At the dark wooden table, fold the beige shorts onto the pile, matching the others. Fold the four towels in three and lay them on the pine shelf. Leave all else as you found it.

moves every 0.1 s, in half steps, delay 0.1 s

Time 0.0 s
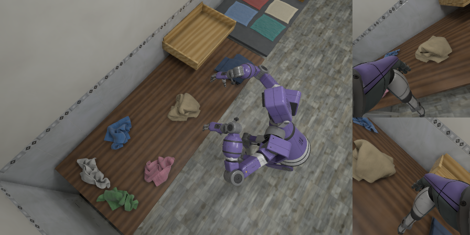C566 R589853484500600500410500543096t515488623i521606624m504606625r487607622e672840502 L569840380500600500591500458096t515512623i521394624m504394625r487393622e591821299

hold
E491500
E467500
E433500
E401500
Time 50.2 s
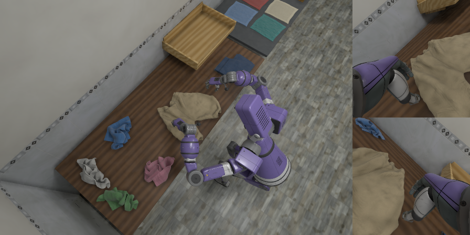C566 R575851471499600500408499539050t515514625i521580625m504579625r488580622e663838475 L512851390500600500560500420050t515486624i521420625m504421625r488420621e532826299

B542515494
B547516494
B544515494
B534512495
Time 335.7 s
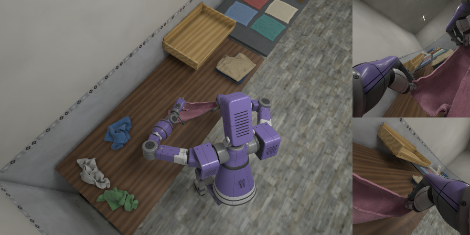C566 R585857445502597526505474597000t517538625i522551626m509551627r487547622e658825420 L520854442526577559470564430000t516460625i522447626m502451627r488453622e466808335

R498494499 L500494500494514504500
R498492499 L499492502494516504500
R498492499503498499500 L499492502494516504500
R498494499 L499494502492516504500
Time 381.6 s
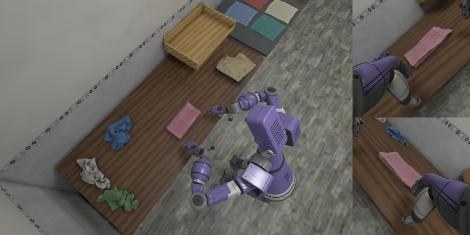C566 R579869420500600500406500534062t515508624i521585625m504585625r487585622e671824443 L534869354500600500566500424062t515491624i521414626m504415625r487414621e534806263

hold
hold
hold
hold
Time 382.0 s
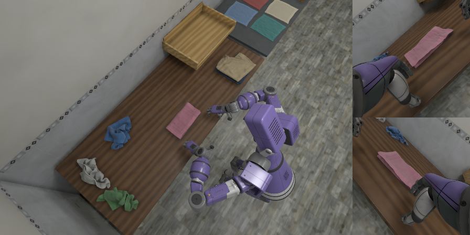C566 R578869421500600500406500534062t515508624i521585625m504585625r487585622e671824443 L534869355500600500565500424062t515491624i521414626m504415625r487414621e534806263

R476508505501502502500 L494508532501498502500
R453514508501506502500 L489514561501496502500
R445518510500506503500 L486518574501496502500
R443516511501506504500 L485516575504496502500
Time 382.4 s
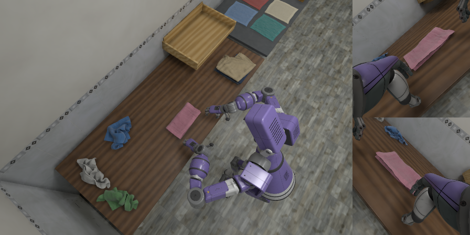C566 R572871422499600500407499536062t515508624i521585625m504585625r487585622e664827442 L532871364499600500567501426062t515491624i521414626m504415625r487414621e530809274

R446516509502506503500 L486516574505496504500
R447516510502506503500 L488516573502494503500e493514573
R447518510501506504500 L486516571502494503500e496510574
R444520513501506504500 L482520572502496503500e501514570
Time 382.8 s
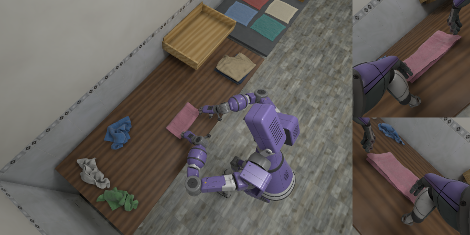C566 R561874424497600501408497539062t515508624i521585625m504585625r487585622e656830440 L529874378498600502569503428062t515491624i521414626m504415625r487414621e529812287

R441534525 L466534561e505520556
R445544537 L454544548503500500500e507522542
R467542526 L467542526e507520525
R490526510 L488526507501500502500
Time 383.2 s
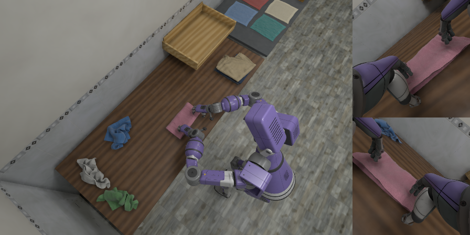C566 R548883430496600501409496542062t515508624i521585625m504585625r487585622e646834436 L521883392497600503571504429062t515491624i521414626m504415625r487414621e530817301

R500518500 L499518498
R502520499 L502520499
R500518500 L500520500
R500516500 L500518500
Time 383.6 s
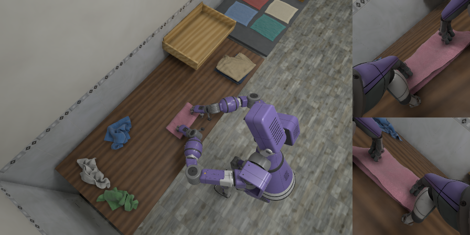C566 R547887430495600502409495542062t515508624i521585625m504585625r487585622e646835435 L521887393496600504571505429062t515491624i521414626m504415625r487414621e531818301

R500512500 L499510498
hold
L499502498
hold
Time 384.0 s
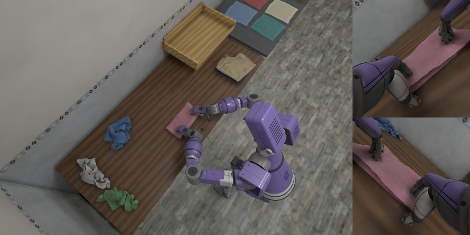C566 R547889430495600502409495542062t515508624i521585625m504585625r487585622e646836435 L521889393496600504570506429062t515491624i521414626m504415625r487414621e531820301

R503502498m500501500 L503502498
R517500487 L516502488i500501499m500500501
R532500476500502500500m499501500 L530502477m500500501
R538500471e528500506 L536500472500502500500
R540502470 L540500470
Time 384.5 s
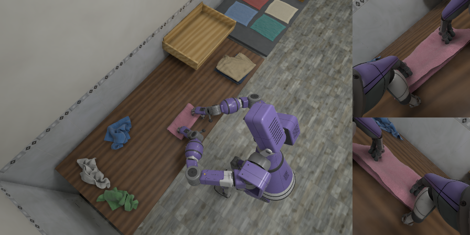C566 R551889428495600502410495542063t515508624i521586625m504586625r487585622e649837435 L524889390496600504571506429062t515491624i521414625m504414626r487414621e531820299

R538502471499502498500m500499500 L538502471499502498500e497498480
R540502470 L536502472e498498481
R540500470 L536500472i500501501e500502480
R538500471502502499500i500499500 L536502472499502498500e501504482
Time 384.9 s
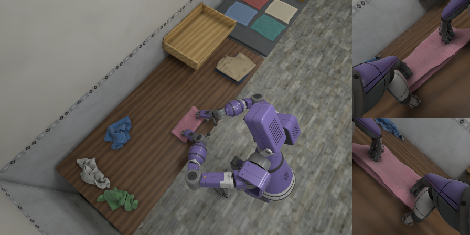C566 R560889420495600502410494544063t515508624i521586625m504586625r487585622e656838436 L533889383496600504570506428062t515491624i521415625m504414626r487414621e531821293

R538502471m500498500 L537502469m500501499e503504480
R538502471 L536500472500502500500m500502499e503504480
R538502471499502498500 L536502472e502506483
R540502470i500498500 L536502472e502506486
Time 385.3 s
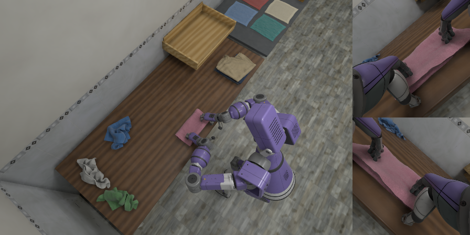C566 R569889414495600503411494545063t515508624i521586625m504586625r487585622e662839436 L541889377496600504568506427062t515491624i521415626m504415625r487414621e531822289

R540500470m501499500 L536500472499502498500
R540502470500502500500 L538502471
R538502471 L538502471
R538500471 L536500472500502500500
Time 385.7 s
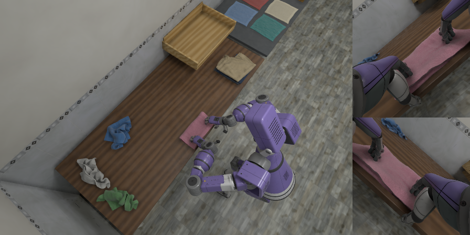C566 R576889408495600503411494546062t515508624i521585625m504585625r487585622e666840435 L549889371496600504568505427061t515491624i521415626m504415625r487414621e532823286

R540502470m500499500 L536502472
R535502473499502498500e514502499 L532502473e502504493
R522500483 L521500484i500500499e500500497
R506500495 Lm500501500
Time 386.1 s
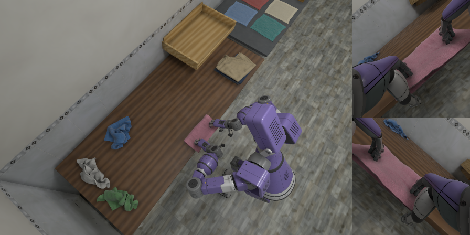C566 R585889401495600502412495547062t515508624i521585625m505585625r487585622e670841434 L557889364496600505567506426061t515491624i521415626m504415625r487414621e533825283

Ri501500500m499499500 L500502500m500501501
hold
hold
Ri500501500
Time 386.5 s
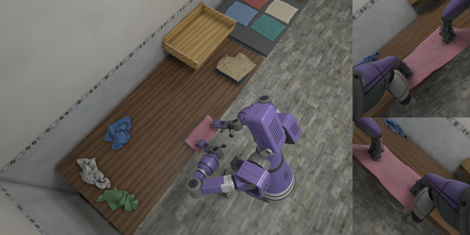C566 R586889401496600502412495547062t515508624i522585625m504585625r487585622e670841434 L557889364496600504567506426061t515491624i521415625m504415626r487414621e533825283

Li500500501
Ri499501500
Rm500501500
Lm500500499
hold
